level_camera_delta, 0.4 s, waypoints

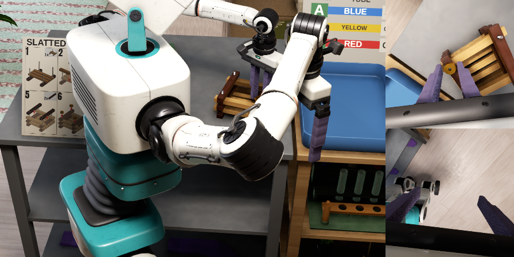R 222 846 1088, 0 100 0, 45 0 -89, 128. L 208 1115 1635, 0 100 0, -70 0 72, 33. Base. Camera 2033, 0 60 80, 100 0 0

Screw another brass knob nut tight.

R500500500 L500500500500403500500 B500500500
